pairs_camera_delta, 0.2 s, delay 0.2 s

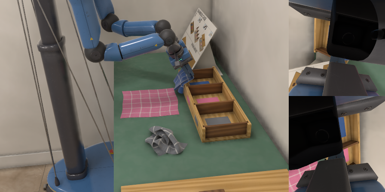R 216 -107 1667, 52 67 54, 85 -49 -20, 7. L 208 -152 1747, 53 78 32, -85 50 20, 4. Base. Camera 825, -7 -88 -47

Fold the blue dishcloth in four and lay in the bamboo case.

R: position x=+59 y=+23 z=+16 rotation rx=+0.0 ry=+0.2 rz=-0.1 grip=-1 | L: position x=+61 y=+23 z=+20 rotation rx=+0.1 ry=+0.1 rz=-0.1 grip=-1 | base forward=+0 left=+0 turn_left=+0.0
